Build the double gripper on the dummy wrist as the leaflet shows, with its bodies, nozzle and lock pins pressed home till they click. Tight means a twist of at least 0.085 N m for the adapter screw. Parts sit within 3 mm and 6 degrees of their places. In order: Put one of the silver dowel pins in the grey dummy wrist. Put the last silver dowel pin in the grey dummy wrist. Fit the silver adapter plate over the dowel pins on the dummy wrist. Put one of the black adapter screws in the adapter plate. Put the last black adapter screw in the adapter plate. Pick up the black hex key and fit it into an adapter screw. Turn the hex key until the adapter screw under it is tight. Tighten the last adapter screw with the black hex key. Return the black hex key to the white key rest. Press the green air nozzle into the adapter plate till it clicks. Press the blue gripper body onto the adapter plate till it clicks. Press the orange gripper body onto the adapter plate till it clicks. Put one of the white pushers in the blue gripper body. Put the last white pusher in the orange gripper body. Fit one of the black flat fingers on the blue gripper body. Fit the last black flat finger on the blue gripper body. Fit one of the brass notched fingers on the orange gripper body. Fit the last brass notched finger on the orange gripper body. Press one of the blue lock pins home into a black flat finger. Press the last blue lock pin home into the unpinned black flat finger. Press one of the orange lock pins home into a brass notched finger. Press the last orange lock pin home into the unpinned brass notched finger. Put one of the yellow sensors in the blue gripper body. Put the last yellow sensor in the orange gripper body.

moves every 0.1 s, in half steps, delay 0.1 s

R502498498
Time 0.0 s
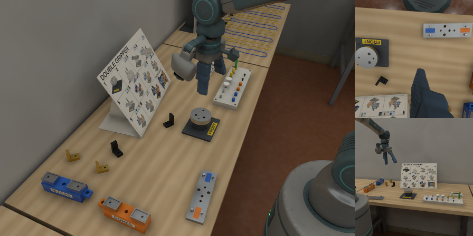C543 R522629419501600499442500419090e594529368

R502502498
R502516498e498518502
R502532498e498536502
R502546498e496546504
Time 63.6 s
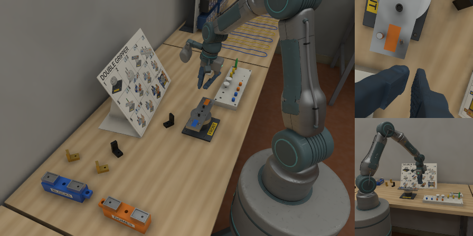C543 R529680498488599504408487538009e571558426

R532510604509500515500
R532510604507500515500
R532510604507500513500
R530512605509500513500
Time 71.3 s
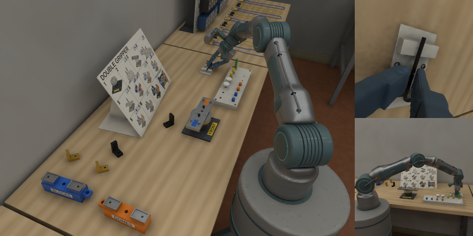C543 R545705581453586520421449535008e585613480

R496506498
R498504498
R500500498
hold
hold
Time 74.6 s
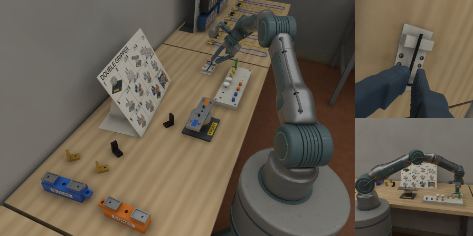C543 R550696579453586520421449535008e587606477

hold
R492508495
R486520497
R482528500
R483528504
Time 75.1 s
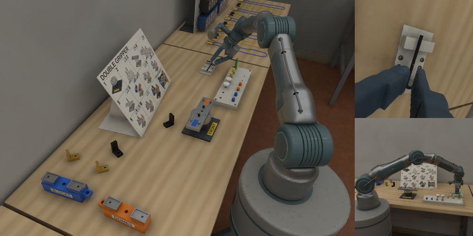C543 R549698579453586520421449535008e586608478

R486526503
R488524501
R492516501
R494510501
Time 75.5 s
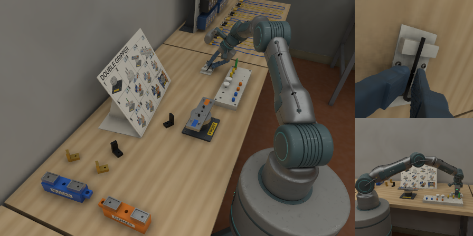C543 R546705580453586520421449535008e585612480

R498506498
R498504496
hold
hold
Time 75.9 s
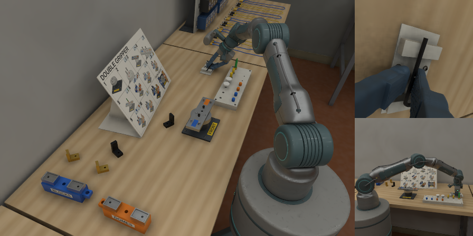C543 R545707581453586520421449535008e584614480

R498500498500498500492
hold
hold
R498498498
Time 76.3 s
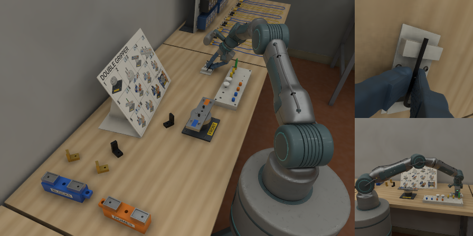C543 R545707581453586519421449534004e584615480

hold
hold
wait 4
R500506496500500500510
R500506496500500500503
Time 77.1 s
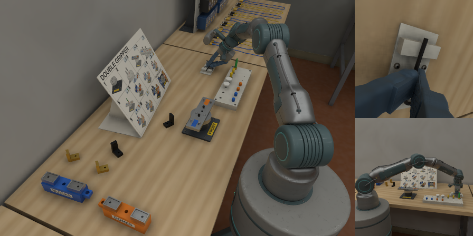C543 R545706581453586520421449534000e584614480

hold
hold
hold
hold
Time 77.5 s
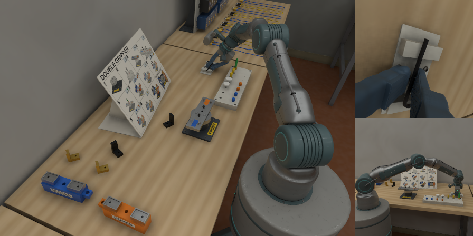C543 R545707581453586519421450535007e584615480

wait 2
R502490496
R509480495
R513470491
R517466490
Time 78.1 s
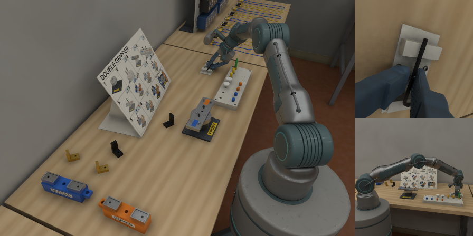C543 R546706581453586520421449535008e585613480

R519462490
R519464492
R515468493
R510476497
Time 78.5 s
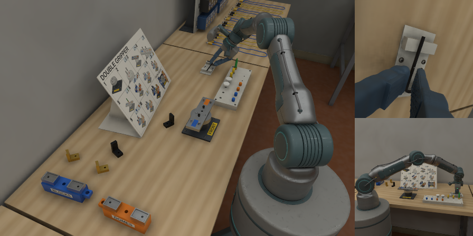C543 R550698579453586520421449534008e587607477

R506486499
hold
hold
R500496496
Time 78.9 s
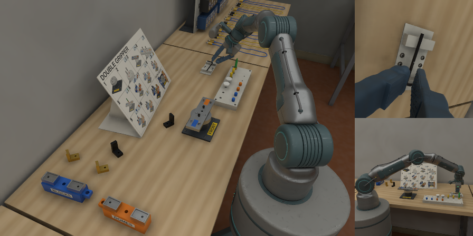C543 R551696579453586520421449534008e587607477

R498498496
R492506497500502500500
R486518497500504500500
R484526500
R484530502
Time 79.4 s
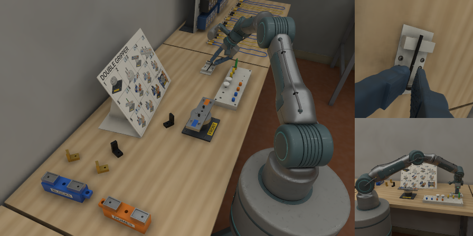C543 R549699579454586520422449536008e586607478

R485526505
R488522503
R492516501
R494510499
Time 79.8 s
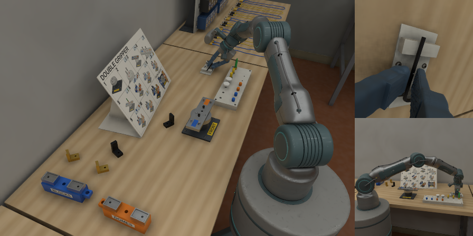C543 R546705581454586520422449536008e585613480

R498506498
R498504496
hold
hold
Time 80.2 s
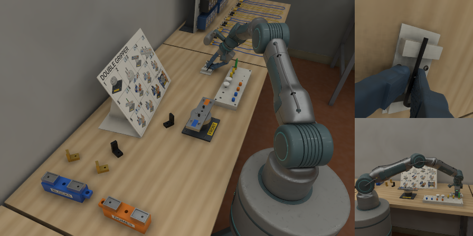C543 R545707581454586520422449536008e584614480

R500498498500500500492
hold
hold
hold
hold
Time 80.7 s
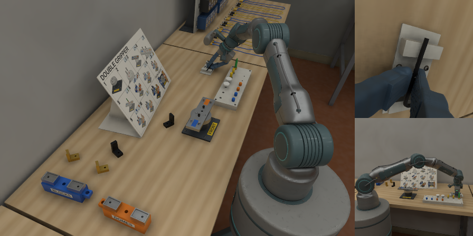C543 R545707581454586520422449536005e584614480

hold
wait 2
R500484496
R501468494
R499444486502500496500
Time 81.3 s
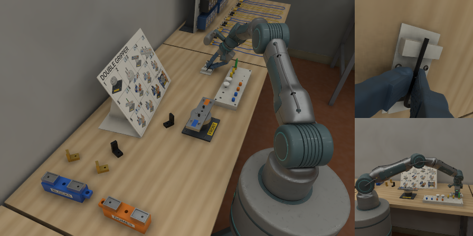C543 R545706581454586520422449536004e584614480

R497430472501498490500
R493418447502496482500
R491420425501494474500
R491426411501492468500
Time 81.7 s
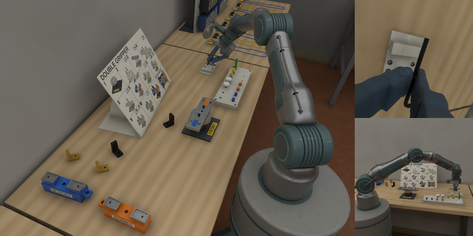C543 R545694576459589521418454535004e582601474

R488434402499492466500
R488444398498492464500
R488448396498492462500
R488452394498490462500
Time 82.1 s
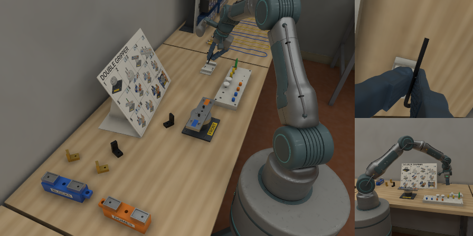C543 R542679554483596520407477529004e574576454

R489454390496490461500
R489458388496492461500
R489462390496492459500
R487464388494490459500
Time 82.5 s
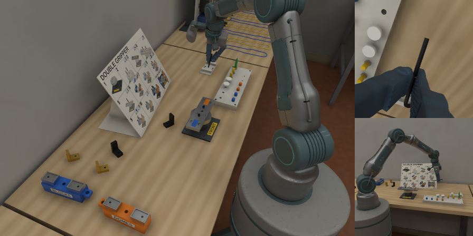C543 R540671534505598519403500524004e570568442

R487466388492490459500
R487470388492492461500
R487472388492492461500
R487476386492492459500
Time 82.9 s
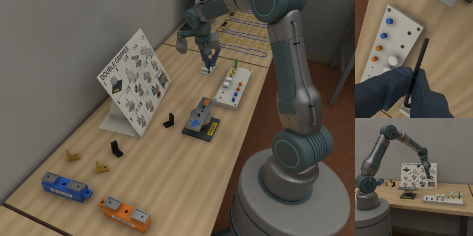C543 R538665512531593517406529516004e564562429

R487480386490494459500
R485484386490494461500
R485488388488494461500
R485494386488494461500
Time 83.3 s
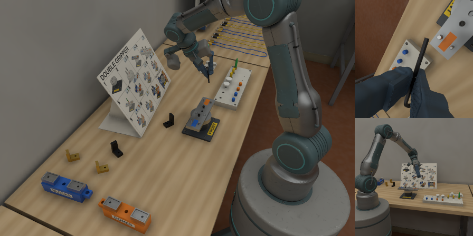C543 R535661489555582515417555509004e558560420

R487502386488496461500
R485514388488496461500
R487526392486496462500
R487548408487498467500
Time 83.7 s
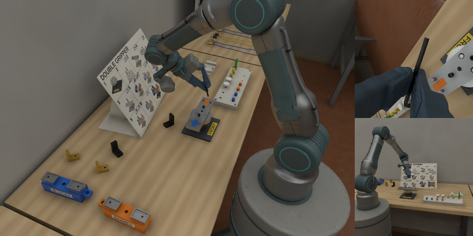C543 R532661466575565513435576501004e547563415

R491566429490500475500
R496568457493500485500
R500556482
R502532496
